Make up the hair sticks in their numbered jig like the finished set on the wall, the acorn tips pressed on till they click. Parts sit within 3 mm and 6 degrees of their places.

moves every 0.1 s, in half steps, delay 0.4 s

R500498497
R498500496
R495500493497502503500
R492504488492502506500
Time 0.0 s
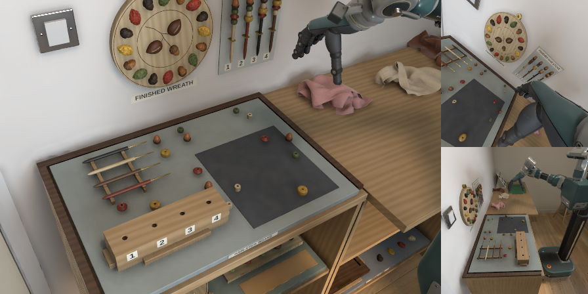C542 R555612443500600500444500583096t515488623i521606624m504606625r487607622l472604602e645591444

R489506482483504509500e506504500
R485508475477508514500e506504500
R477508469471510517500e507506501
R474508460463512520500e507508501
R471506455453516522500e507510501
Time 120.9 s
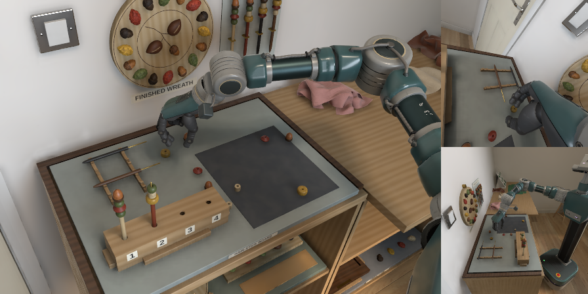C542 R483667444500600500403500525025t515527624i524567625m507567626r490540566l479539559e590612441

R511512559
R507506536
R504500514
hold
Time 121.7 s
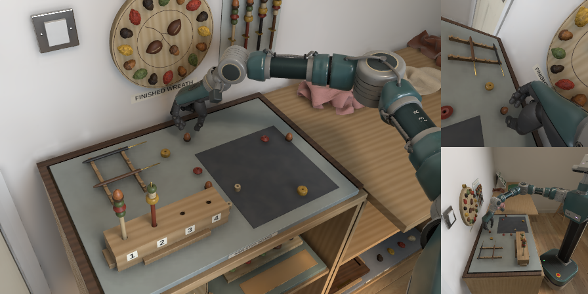C542 R488677471500600500403500525025t515527624i524567625m507567626r490540566l479539559e590619442

R490530491
R491538492
R498532496t500503500i500497500m500496500
R503522497t500505500i500495500m500494500
R501512496t500505500i500495500
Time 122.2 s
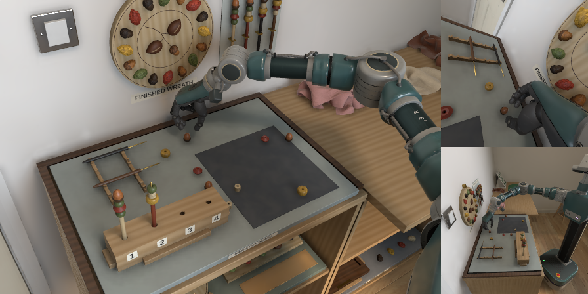C542 R487679470500600500403500525025t515527624i524567625m507567626r490540566l479539559e589620441

Rt500504500i500495500m500494500
R500500497t500504500i500495500m500494500
Rt500499500i500494500m500499500
Rt500502500i500499500m500498499
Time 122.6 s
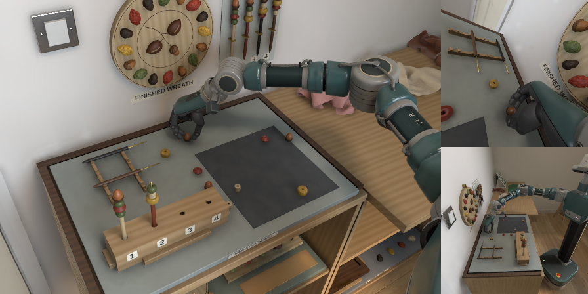C542 R486685470500600500403500525018t515530624i524563626m507563626r490540566l479539559e588622441

Rt500507498i499498499m499496498r500500499l500500499
Rt501512496i499497498m499494497r500500497l500500497
Rt501510497m500495498
Rr500500497
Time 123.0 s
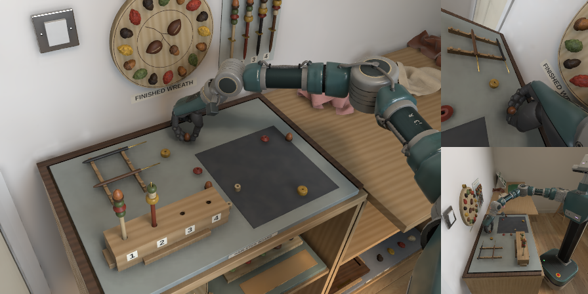C542 R486685470500600500403500525014t515530625i524559626m507559626r490540566l479539559e588622441

Rr500500497l501501498
Rl501501498
Rr500500497l501501498
Rr500500497l500500498
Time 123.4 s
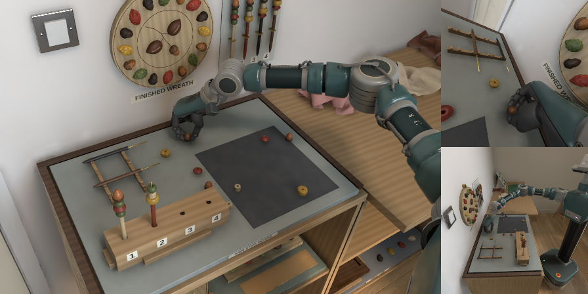C542 R486685470500600500403500525011t515533624i524559625m506558625r490540563l479539557e588622441

Rt500509498i499496499l500500498
R501494496r499501497l500500498
R501486496t500510497m499495498l500501498
R501470493
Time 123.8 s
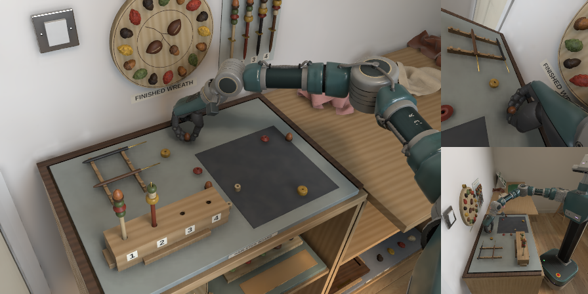C542 R486685470500600500403500525011t516532624i524559625m507558625r491540560l479540554e588622441

R499454486i499495498r500501499l500501499e500478500
R495436463r500502499l500501499e504464498
R491428441
R488426424
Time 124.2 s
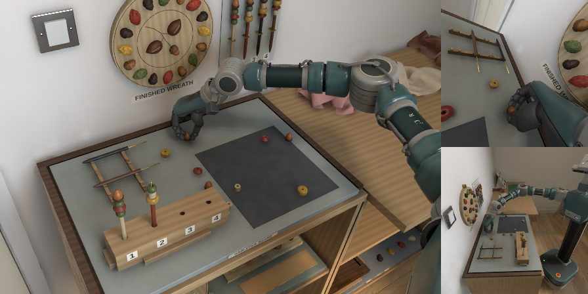C542 R486683469500600500403500525011t515533624i524559625m506559626r490541557l479541552e588622441

R487428416t501511497m500494498
R486432409
R484436407
R486440406e485462489
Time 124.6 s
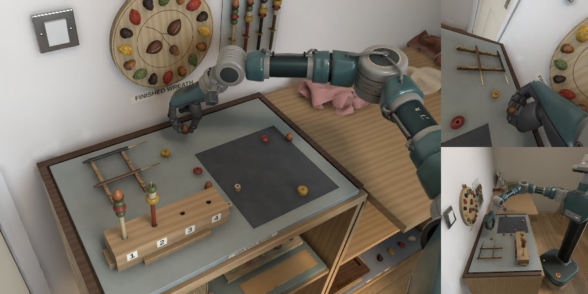C542 R485670459500600500403500525011t515533624i524559625m506558625r490542556l478542551e590614441

R484442404e482460487
R485444403e478462485
R485448400e474466484
R485450400e471466482
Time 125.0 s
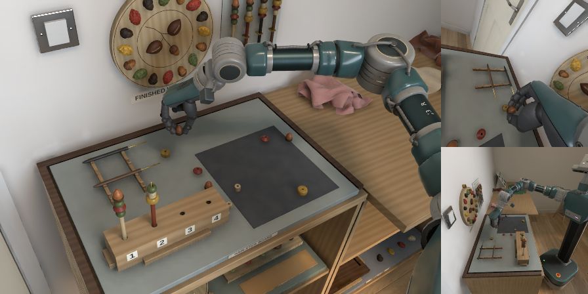C542 R482657441500600500403500525011t515533624i524559625m506558626r490543556l478542551e588607439

R484452399e466466478
R484456396e461468475
R484460396e460466472
R485470403e460470472
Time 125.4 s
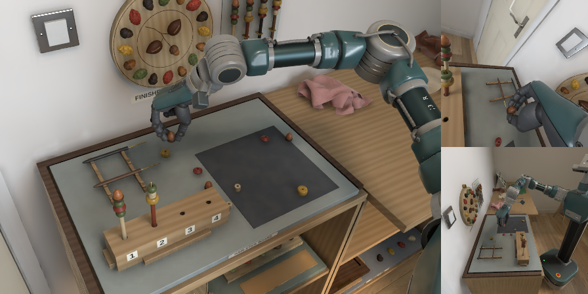C542 R479646422500600500403500525011t515533624i524559625m506558626r490543556l478542551e583599436

R486476414e463474472
R488486430e469482477
R493492445e476486481
R497496468
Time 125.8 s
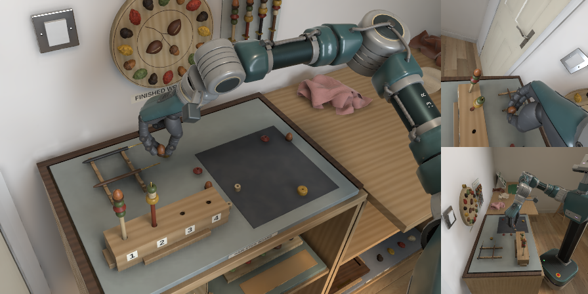C542 R475638402500600500403500525011t515533624i524559625m506558626r490543556l478542551e575591430

hold
hold
hold
hold
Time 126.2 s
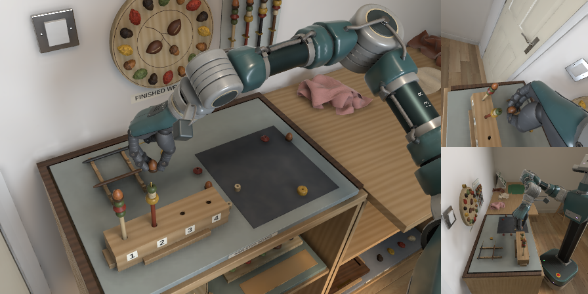C542 R474636390500600500403500525011t515533624i524559625m506558626r490543556l478542551e570588426

R498510490
R495520485
R496522486
R498514493
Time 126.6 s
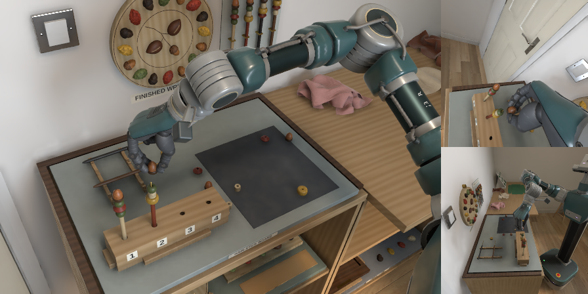C542 R474636391500600500403500525011t515533624i524559625m506558626r490543556l478542551e570588426

R501510496
R503512497
hold
hold
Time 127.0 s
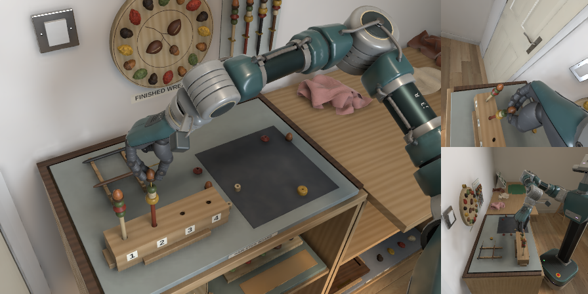C542 R473640389500600500403500525011t515533624i524559625m506558626r490543556l478542551e569589426

hold
R500502494t501513496i499494498m500493497
R501506493t501517494i498491497m500491495
R503510494t501518494
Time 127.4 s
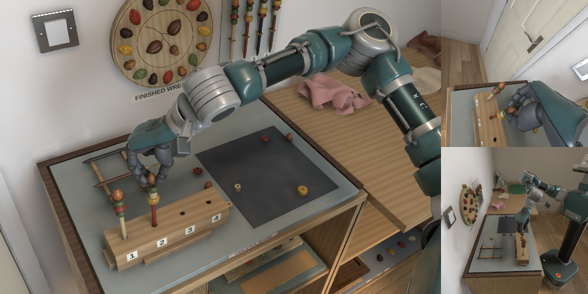C542 R473642389500600500403500525011t515533624i524559625m506558626r490543556l478542551e569590426

R501510496t501519493i498491497m499490495
R501510499
R500514497500500500500
R501516499t502518494
R501516499
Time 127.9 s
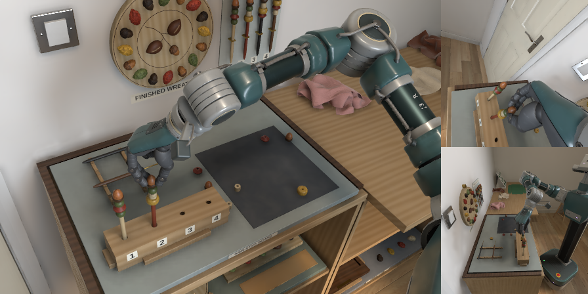C542 R473643388500600500403500525010t515533624i524559625m507558625r490543556l478542551e568590426

hold
hold
R503516497
R503510497t502516495m500491497
